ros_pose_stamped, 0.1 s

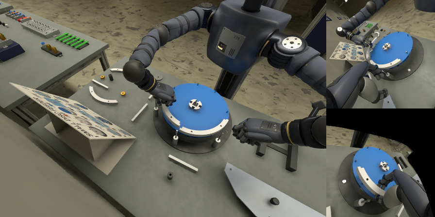R 550 25 131, 1 -1 -100, -85 52 -1, 14, tips 15 33 124, 23 62 125, 6 62 125, -10 43 56, -22 42 50. L 441 351 172, 0 0 -100, -26 97 0, 32, tips 15 -23 124, 24 -70 125, 6 -70 125, -10 -40 66, -22 -40 59. Base. Camera 812 346 641, -38 -47 -80, -79 61 1
right_pose: {position: {x: 0.5497, y: 0.0252, z: 0.1313}, orientation: {x: -0.489, y: 0.873, z: -0.004, w: 0.001}}
right_gripper: {position: 0.0143}
right_thumb: {thumb_x: 0.0146, thumb_y: 0.0331, thumb_z: 0.1235}
right_index: {index_x: 0.0232, index_y: 0.0624, index_z: 0.1252}
right_middle: {middle_x: 0.0058, middle_y: 0.0625, middle_z: 0.1247}
right_ring: {ring_x: -0.0100, ring_y: 0.0433, ring_z: 0.0557}
right_little: {little_x: -0.0220, little_y: 0.0420, little_z: 0.0505}
left_pose: {position: {x: 0.4408, y: 0.3506, z: 0.1725}, orientation: {x: 0.130, y: -0.992, z: 0.001, w: 0.001}}
left_gripper: {position: 0.0316}
left_thumb: {thumb_x: 0.0148, thumb_y: -0.0233, thumb_z: 0.1240}
left_index: {index_x: 0.0240, index_y: -0.0698, index_z: 0.1250}
left_middle: {middle_x: 0.0063, middle_y: -0.0701, middle_z: 0.1251}
left_ring: {ring_x: -0.0098, ring_y: -0.0404, ring_z: 0.0662}
left_little: {little_x: -0.0217, little_y: -0.0395, little_z: 0.0593}
base: {forward: 0.0000, left: 0.0000, turn_left: 0.000}

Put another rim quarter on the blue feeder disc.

right_pose: {position: {x: 0.5489, y: 0.0257, z: 0.1280}, orientation: {x: -0.488, y: 0.873, z: -0.004, w: 0.002}}
right_gripper: {position: 0.0005}
right_thumb: {thumb_x: 0.0162, thumb_y: 0.0541, thumb_z: 0.1155}
right_index: {index_x: 0.0216, index_y: 0.0504, index_z: 0.1212}
right_middle: {middle_x: 0.0058, middle_y: 0.0517, middle_z: 0.1203}
right_ring: {ring_x: -0.0103, ring_y: 0.0427, ring_z: 0.0560}
right_little: {little_x: -0.0215, little_y: 0.0416, little_z: 0.0507}
left_pose: {position: {x: 0.4405, y: 0.3503, z: 0.1726}, orientation: {x: 0.130, y: -0.992, z: 0.001, w: 0.001}}
left_gripper: {position: 0.0317}
left_thumb: {thumb_x: 0.0150, thumb_y: -0.0239, thumb_z: 0.1240}
left_index: {index_x: 0.0239, index_y: -0.0692, index_z: 0.1250}
left_middle: {middle_x: 0.0062, middle_y: -0.0695, middle_z: 0.1245}
left_ring: {ring_x: -0.0098, ring_y: -0.0404, ring_z: 0.0663}
left_little: {little_x: -0.0215, little_y: -0.0395, little_z: 0.0593}
